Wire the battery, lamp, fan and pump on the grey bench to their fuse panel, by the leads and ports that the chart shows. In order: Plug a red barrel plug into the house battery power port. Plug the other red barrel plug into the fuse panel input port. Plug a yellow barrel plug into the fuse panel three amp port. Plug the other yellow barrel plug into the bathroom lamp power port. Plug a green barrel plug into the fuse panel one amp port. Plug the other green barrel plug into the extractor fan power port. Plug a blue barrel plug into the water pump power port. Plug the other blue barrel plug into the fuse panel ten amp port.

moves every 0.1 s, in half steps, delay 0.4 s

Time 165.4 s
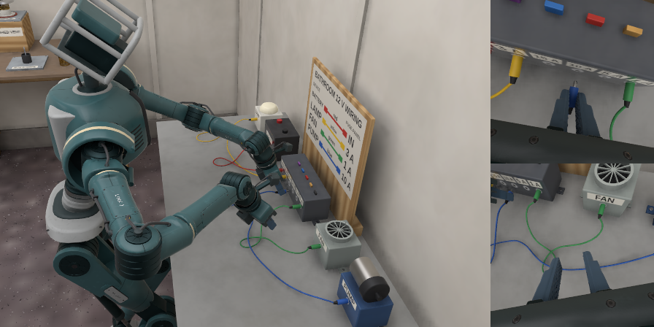C534 R519704482541584536567500425032e452653402 L537729552542591509521500402011e460686599

L510502501
L510500501
L510500501
L510500501
L511500503
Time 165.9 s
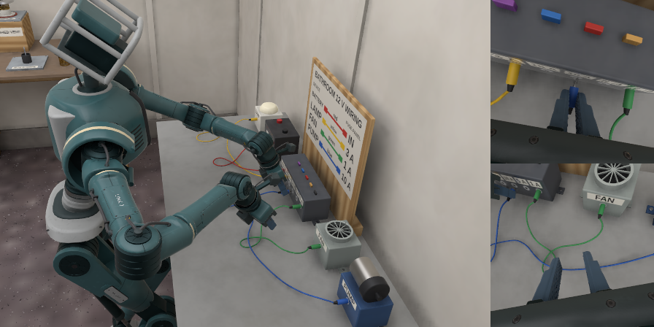C534 R519704482541584536567500425032e452653402 L539729553541591509521500402011e461685598

L516500504
L521500504
L526500505
L503502500500500497500
L501502501
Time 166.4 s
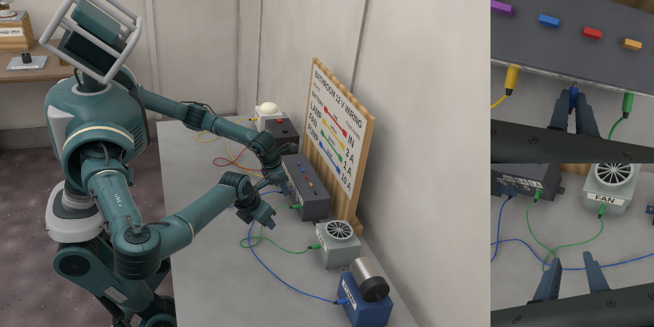C534 R519704482541584536567500425032e452653402 L541729553540591509521500402011e461684596

hold
hold
hold
hold
L497502497500502497500
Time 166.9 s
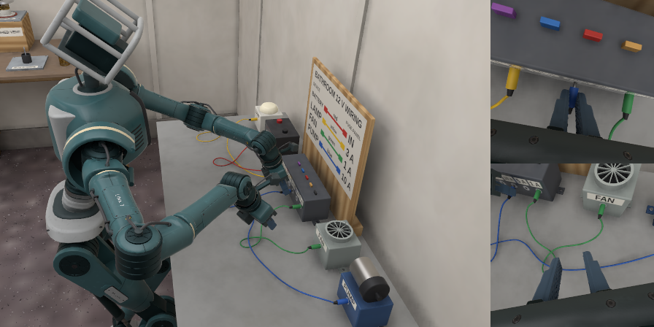C534 R519704482541584536567500425032e452653402 L541729553540591509522500402011e461684597

L491502497
L489502497
L487502499
L486502497
L487502499
L493502499
